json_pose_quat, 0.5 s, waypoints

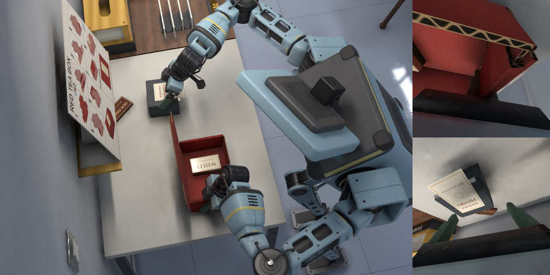R 594 -332 923, 49 -12 -86, 23 97 0, 110. L 528 83 826, 50 0 -87, 0 100 0, 9. Base. Camera 566 789 2468, -5 -51 -86, -98 17 -5
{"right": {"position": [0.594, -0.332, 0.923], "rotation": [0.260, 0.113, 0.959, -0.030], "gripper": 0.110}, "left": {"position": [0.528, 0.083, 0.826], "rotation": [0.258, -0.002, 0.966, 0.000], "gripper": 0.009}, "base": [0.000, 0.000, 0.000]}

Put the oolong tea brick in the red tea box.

{"right": {"position": [0.714, -0.346, 0.900], "rotation": [0.266, 0.199, 0.942, -0.056]}, "left": {"position": [0.529, 0.083, 0.826], "rotation": [0.261, -0.003, 0.965, 0.000], "gripper": 0.006}}
